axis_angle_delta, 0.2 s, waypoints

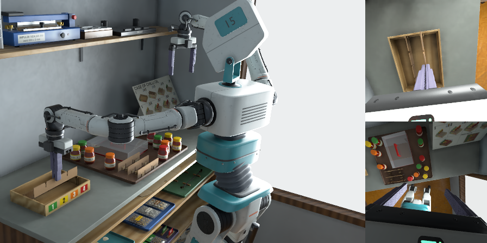R 436 -63 1278, 0 0 -100, 0 -100 0, 128. L 359 642 942, 0 0 -100, -95 -31 0, 2. Base. Camera -920 1262 1679, 67 -67 -33, -69 -72 8

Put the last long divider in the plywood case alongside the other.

right position: 0.0 0.0 0.0
left position: 0.0 0.0 -0.1; rotation: -0.64 0.75 0.14 0.1; gripper: 0.0
